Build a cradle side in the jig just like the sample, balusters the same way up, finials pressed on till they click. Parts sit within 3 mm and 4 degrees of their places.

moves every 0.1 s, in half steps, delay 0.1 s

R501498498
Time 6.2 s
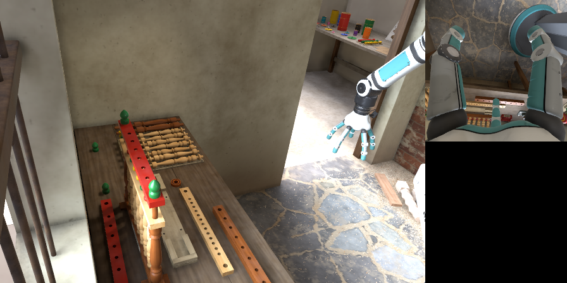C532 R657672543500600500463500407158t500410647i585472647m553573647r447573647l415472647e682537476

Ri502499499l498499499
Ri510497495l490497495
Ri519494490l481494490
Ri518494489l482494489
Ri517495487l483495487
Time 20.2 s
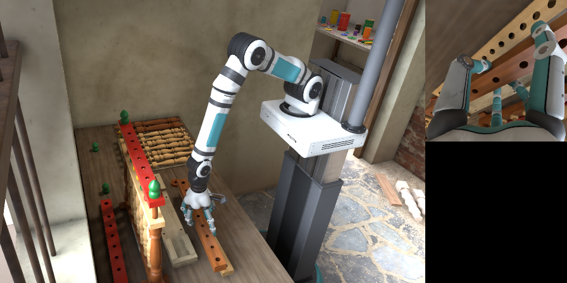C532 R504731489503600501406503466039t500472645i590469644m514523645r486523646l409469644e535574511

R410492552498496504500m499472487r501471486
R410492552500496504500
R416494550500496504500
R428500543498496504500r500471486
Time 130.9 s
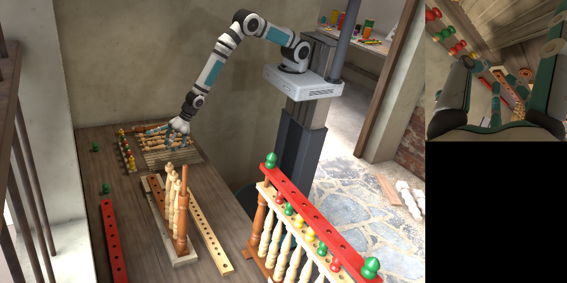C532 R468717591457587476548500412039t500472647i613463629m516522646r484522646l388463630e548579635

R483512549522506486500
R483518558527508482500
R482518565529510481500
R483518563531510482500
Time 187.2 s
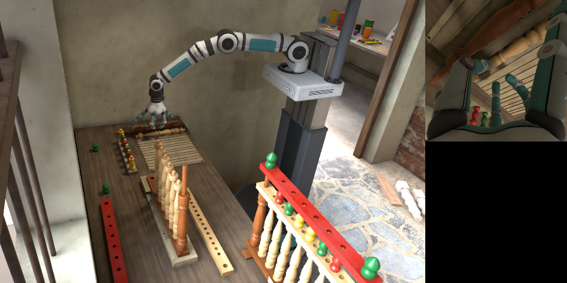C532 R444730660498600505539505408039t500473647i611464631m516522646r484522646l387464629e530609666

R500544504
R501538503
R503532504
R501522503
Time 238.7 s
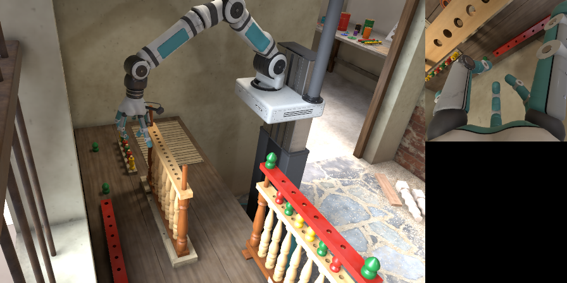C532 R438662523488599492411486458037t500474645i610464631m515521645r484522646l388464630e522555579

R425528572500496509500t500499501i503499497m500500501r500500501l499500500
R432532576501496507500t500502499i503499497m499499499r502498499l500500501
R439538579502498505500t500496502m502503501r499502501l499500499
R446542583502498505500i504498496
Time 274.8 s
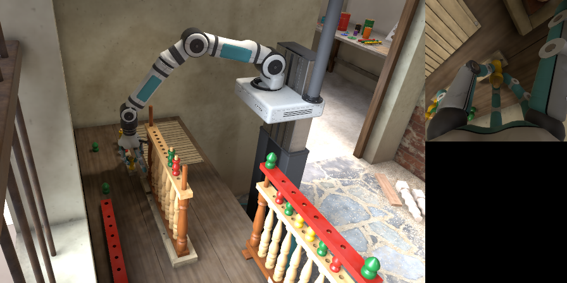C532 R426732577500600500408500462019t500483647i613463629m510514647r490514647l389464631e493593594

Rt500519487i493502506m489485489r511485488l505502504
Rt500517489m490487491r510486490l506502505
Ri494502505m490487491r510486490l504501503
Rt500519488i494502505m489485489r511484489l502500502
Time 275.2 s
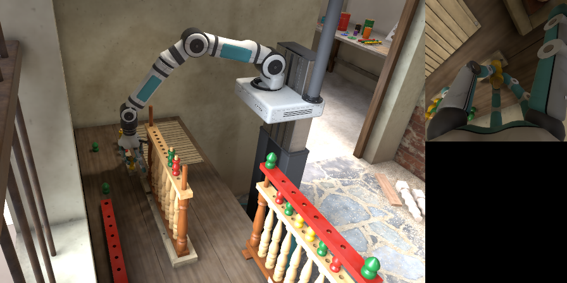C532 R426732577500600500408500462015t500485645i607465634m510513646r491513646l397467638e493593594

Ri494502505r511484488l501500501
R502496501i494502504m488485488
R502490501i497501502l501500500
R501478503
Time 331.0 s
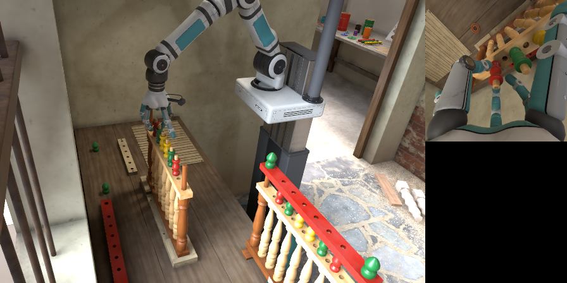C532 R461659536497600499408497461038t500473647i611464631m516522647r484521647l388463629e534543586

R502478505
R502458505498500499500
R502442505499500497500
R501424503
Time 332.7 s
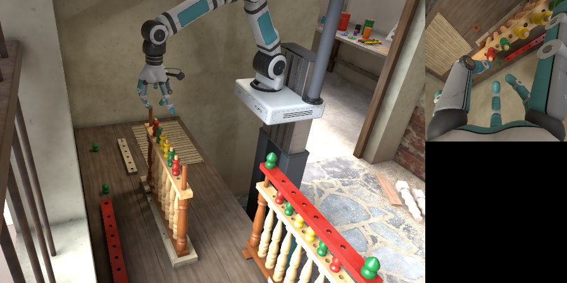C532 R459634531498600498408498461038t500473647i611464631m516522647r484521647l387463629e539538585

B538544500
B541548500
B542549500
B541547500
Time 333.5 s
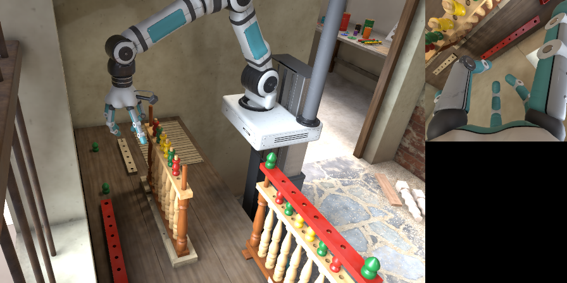C532 R443635482498600499408498461038t500473647i611464631m516522647r484521647l387463629e524537538

B513515500
hold
hold
hold
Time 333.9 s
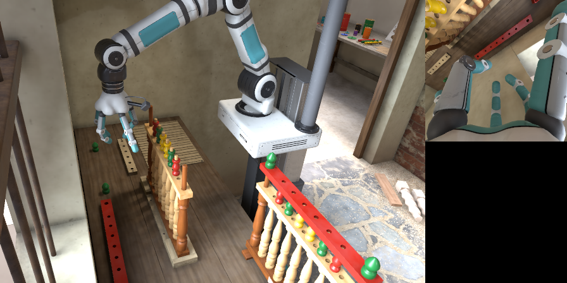C532 R440635473498600499408498461038t500473647i611464631m516522647r484521647l387463629e521537529

hold
hold
hold
hold
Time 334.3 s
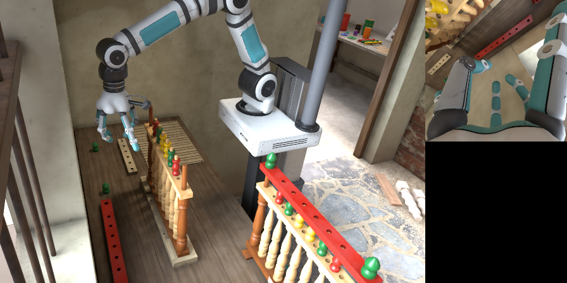C532 R440635474498600499408498461038t500473647i611464631m516522647r484521647l387463629e520538529

hold
R502500505
R501512503t500496500m502502500r498503500
R500530500501500498500t500493500m504505500r496506500
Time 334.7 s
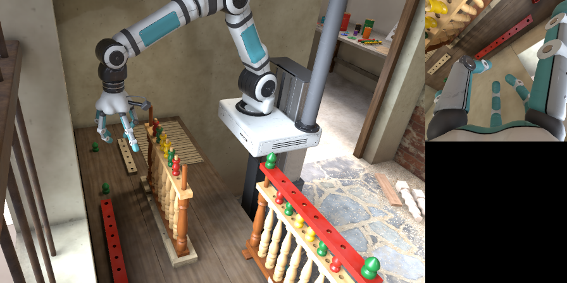C532 R440635474498600499408498461038t500473647i611464631m516522647r484521647l387463629e520538529

R500560500t500490500m506508500r494508500
R498584499501500498500t500491500m505507500r494508500
R499598497503500499500
R499602497503502499500t500498500
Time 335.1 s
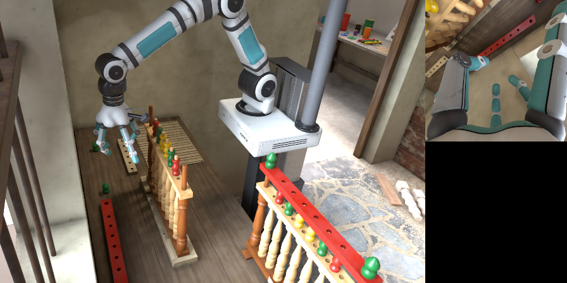C532 R440647473500600499408499461056t500463647i611464631m521529647r479529647l387463629e516541526

R499606497
R498606499
R498606499500500500500
R498604499
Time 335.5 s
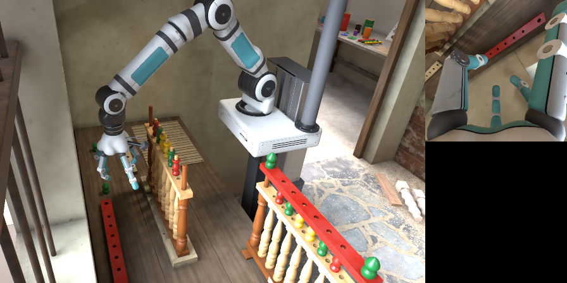C532 R439670472500600501407501462062t500461647i612464630m522531647r477532647l387463629e507549519

R496604498
R495604497
R491604496499502502500
R487604494
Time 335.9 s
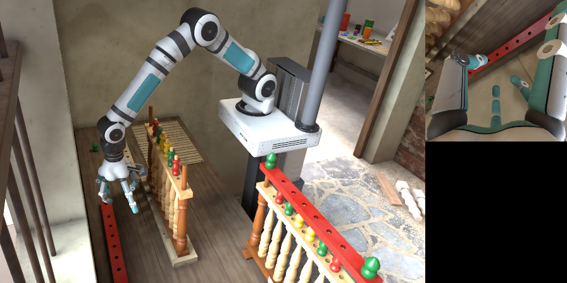C532 R438694471501600501407501462062t500461647i612464630m523531647r477532647l387463629e498561512

R484602492498500504500
R482600491497500505500
R480588490496500505500
R482574491496500505500
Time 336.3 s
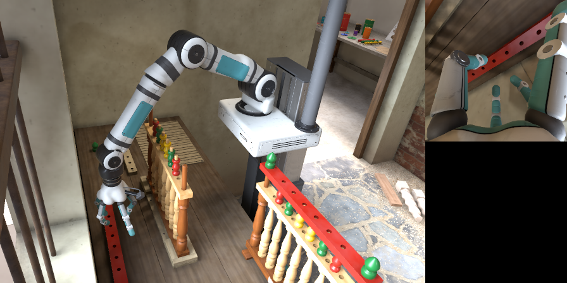C532 R434717469499600501407500463062t500461647i612464630m523531647r477532647l387463629e490577507

R487550494
R493528497
R496510498
R499502502499500502500
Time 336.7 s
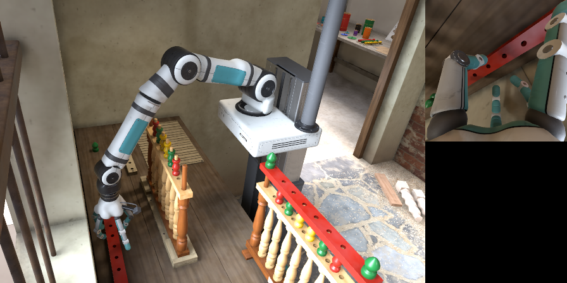C532 R431729467498600499407497463062t500461647i612464630m523531647r477532647l387463629e486587504

R501498503
hold
hold
hold
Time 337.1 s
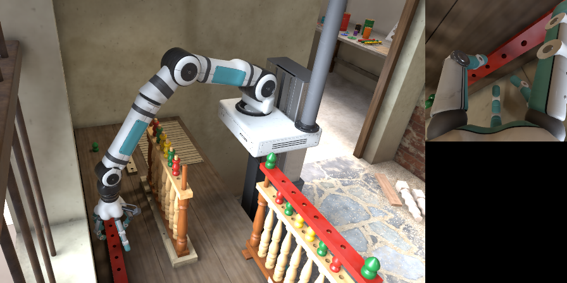C532 R431729466497600499407497463062t500461647i612464630m523531647r477532647l387463629e486588504

hold
R501510503
R499524502
R499538502500502500500
R498546504
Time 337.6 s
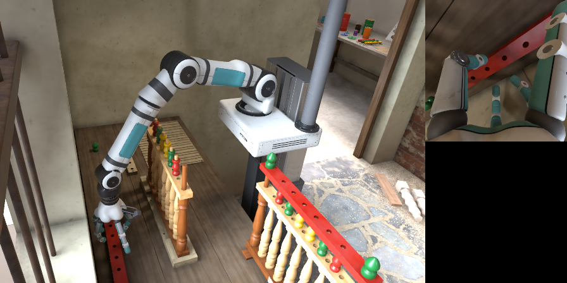C532 R431733466497600499407497463062t500461647i612464630m523531647r477532647l387463629e485590504

R500548504
R499542502
R499530502
R501518503
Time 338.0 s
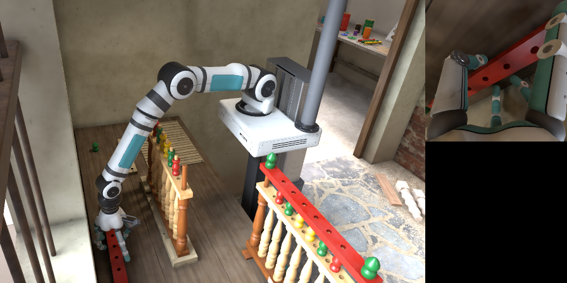C532 R430743467497600499407497464062t500461647i612464630m523531647r477532647l387463629e484599503

hold
hold
Rt500502500i501499499m498498500r501498500
Rt500506500m496495500r503496500
Rt500509500m495493500r505493500
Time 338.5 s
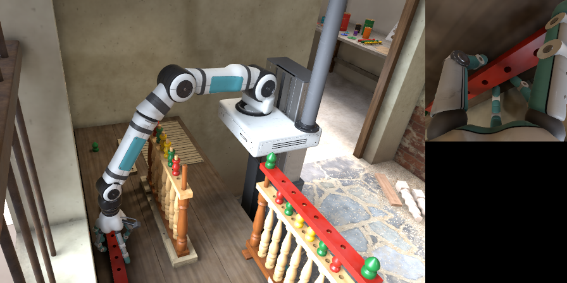C532 R430745467497600499407497464061t500462647i611464630m522531647r477532647l387463629e483601503

Rt500510500i501500499m494491500r506491500
Rt500510500m494491500r507491500
Rt500502499m499498499r501499499
Rt500514493i499500500m493490494r506491495l503501502
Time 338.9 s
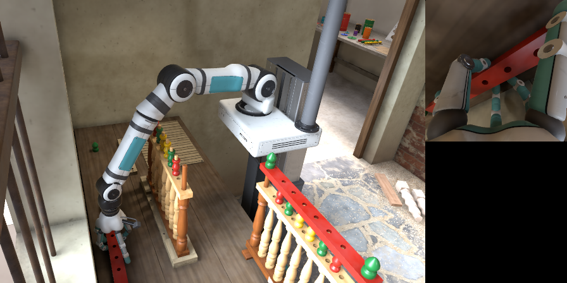C532 R430745467497600499407497464044t500470648i612463630m517524648r483524648l387463629e483601503

Rt500526484i497501502m487480486r512482488l506502505
Rt500534478i495502504m483474482r516476484l506502505
Ri495502504m485474483r514476485l506502505
Ri497501502m488473484r511476486l506502505
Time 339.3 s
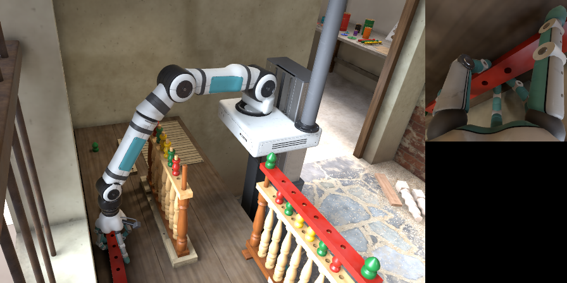C532 R430745467497600499407497464039t500472646i605466636m513524646r487523645l392465633e483601503

Ri499500501m490473484r509475486l506502504
Rl506502504
Ri501500499m491472484r508475486l506502504
Rm492472484r508474486l506502504
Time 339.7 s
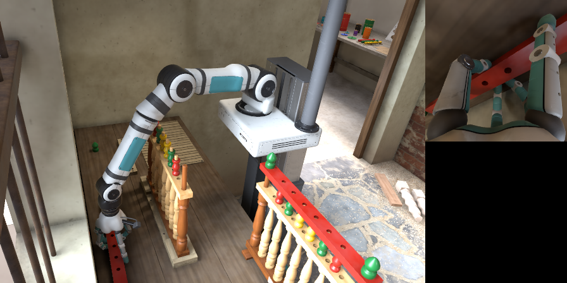C532 R430745467497600499407497464038t500472646i599467640m512523645r488523645l399467638e483601503

Rl507502504
R500496500m493471484r507474486l507502504
hold
Rm494471484r506474486l505503502
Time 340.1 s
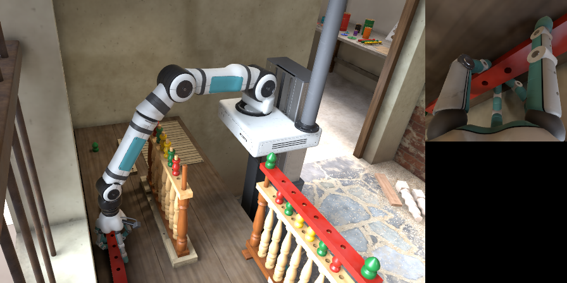C532 R430745466497600499407497464038t500472646i596468642m512523645r487523645l406468643e483601503

hold
Ri503500498r505474487
R501490503
R503482504497500501500m495471485r504473487l501502501
R503466504
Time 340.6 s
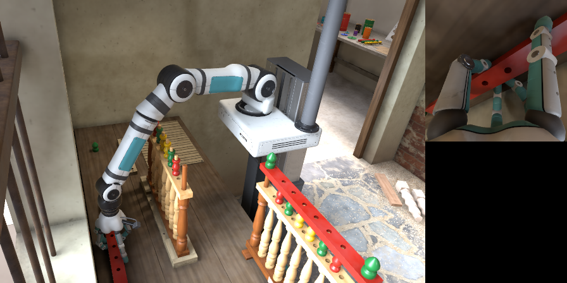C532 R430745466497600499407497464038t500472646i596468642m512523645r487523645l410469644e483601503

R503446504
R509422513501500498500m497470485r502473487
R518404527503500495500
R525394536503502495500
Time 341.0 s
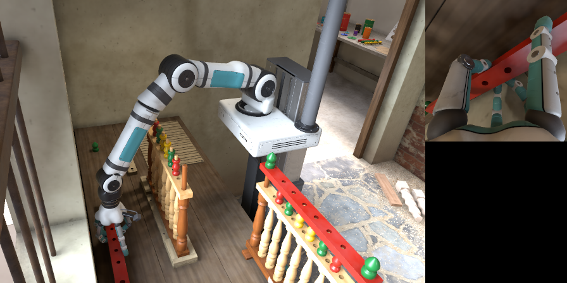C532 R431734467497600498407496464038t500472646i596468642m513523645r487523645l410469644e485591504

R525392539503502495500
R525392536t500533478m498470485r501473487
R525392536m499470485r500473488
R525392535
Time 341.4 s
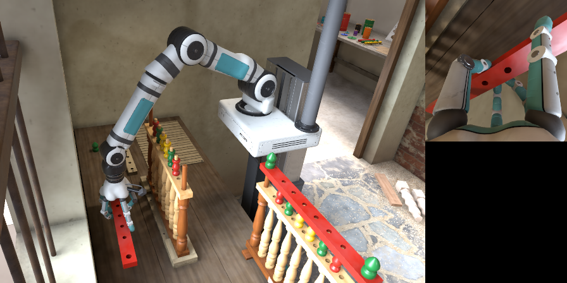C532 R436712475500600500406500465038t500472646i596468642m513523645r487523645l410469644e491570511

R526392533
R526392533m500470485r499473488
R526392533500500500500
R528392534499500502500m501470486r498473488
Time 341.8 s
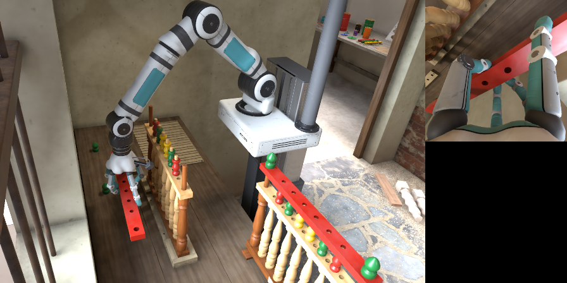C532 R442689481500600500406500465038t500472646i596467642m513523645r487523645l410469644e502553519

R531392533499500502500
R533392532498500504500r497473489
R535394533498500504500
R541398535498498504500m502470486r496473489
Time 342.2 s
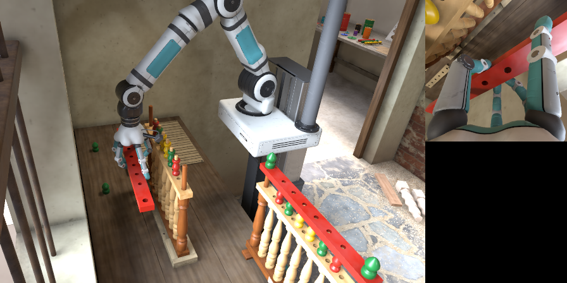C532 R448666488497600499407497465038t500472646i596467642m513523645r487523645l410469644e518539530

R546402538
R555408542499498502500
R566418548500498500500m503469486r495473489
R572438548502498496500
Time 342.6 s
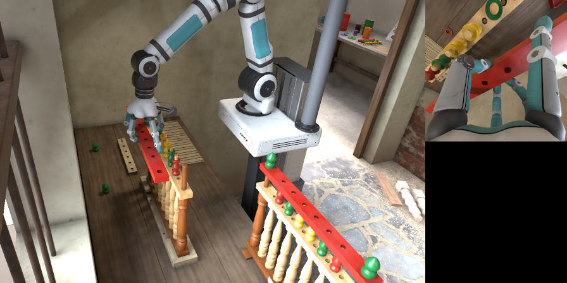C532 R458645495495600497407494463038t500472646i596467642m513522645r486523645l410469644e537530541

R570464548503498493500m504469486r494473489
R553490537503498493500
R525510521
R505516507m505469486r493473489
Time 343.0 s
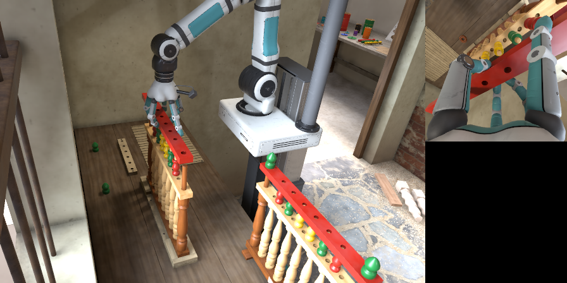C532 R473637504498600499408497462038t500471646i596467642m513522646r486523645l410469644e552527550

R499508502501500498500
hold
hold
Rm505470487r492472489
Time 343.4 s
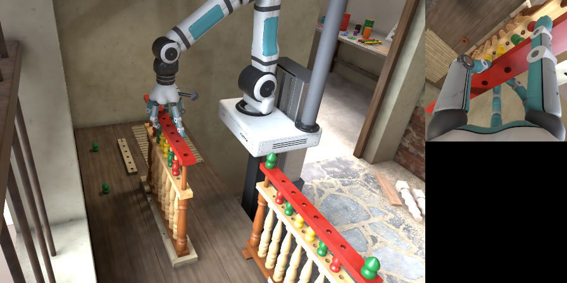C532 R473639505499600499408499462038t500471646i596467642m514522646r486522645l410469644e551527550

hold
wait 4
R500500504
hold
hold
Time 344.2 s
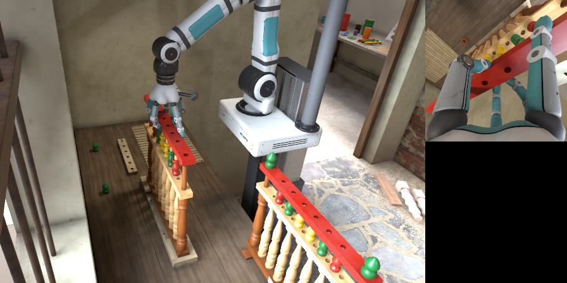C532 R473640505499600499408499462038t500471646i596467642m514522646r485522645l410469644e551527550

R501498503
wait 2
R501500503
R500502504
R499506506
R499510506
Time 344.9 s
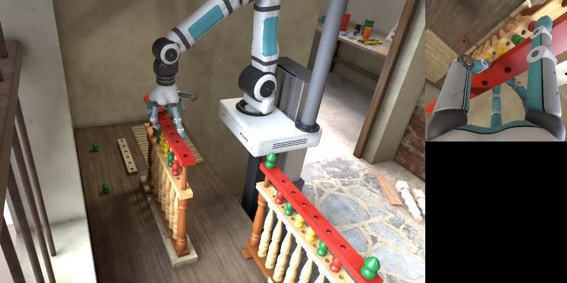C532 R473640505499600499408499462038t500471646i596467642m514522646r485522645l410469644e551527550

R499512506
R500510504
R498510504
R501510503
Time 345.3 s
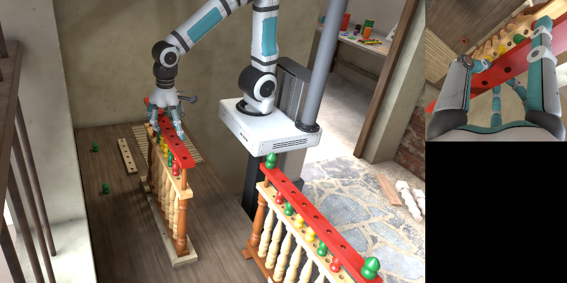C532 R473643506499600499408499462038t500471646i596467642m514522646r485522645l410469644e549527549

R501510503
R501510503
R500510504
R501508503500502500500
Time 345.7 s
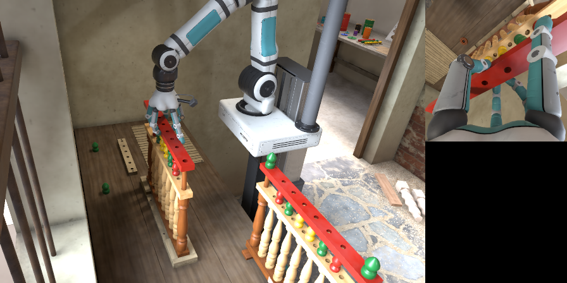C532 R473646506499600499408499462038t500471646i596467642m514522646r485522645l410469644e548527548

hold
hold
Rt500535477
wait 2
R501500503
hold
